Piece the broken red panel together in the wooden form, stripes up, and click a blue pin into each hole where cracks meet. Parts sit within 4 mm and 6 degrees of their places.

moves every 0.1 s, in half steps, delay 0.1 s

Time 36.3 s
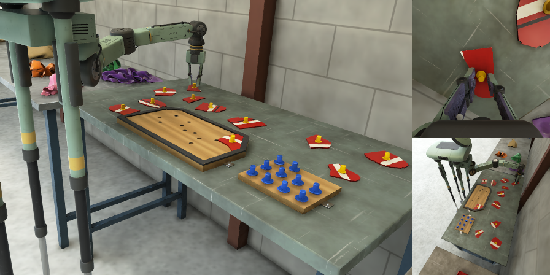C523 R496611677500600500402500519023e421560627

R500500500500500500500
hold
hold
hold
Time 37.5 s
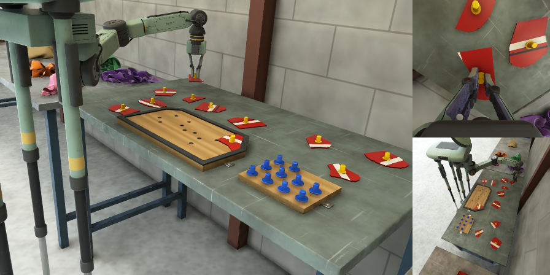C523 R496597660500600501401500511011e413553627

R502502390497488499500e480496502
R502502390496488500500e487496500
R501500388496488500500e493494499
R503500392498488501500e499492498
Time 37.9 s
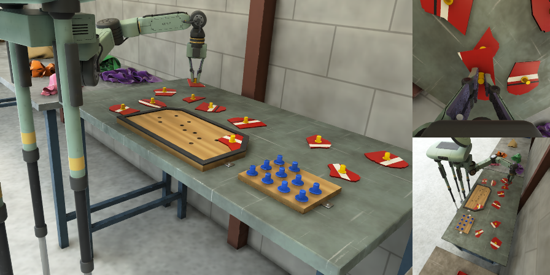C523 R496597636500600501400500502011e408552627

R504502389498488501500e505490497
R504502389498488501500e514490497
R503500392498490501500e516488496
R502500390498490501500e524486494
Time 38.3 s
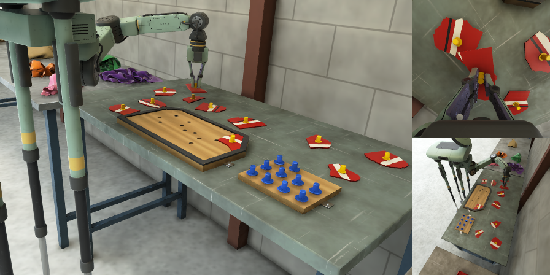C523 R497597613500600501400500494011e409549627

R502500390497488499500e530488493
R502500390497488499500e535484490
R502500390500488500500e541478487
R502500390500488500500e550476482
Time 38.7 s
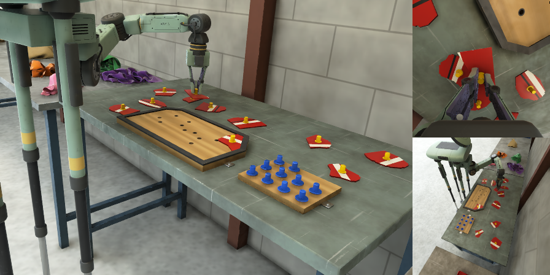C523 R497597590500600500401500485011e415546625

R504500393498488501500e554482482
R503500392498488501500e558480478
R503500392497488499500e561482474
R502500390499490498500e573506476
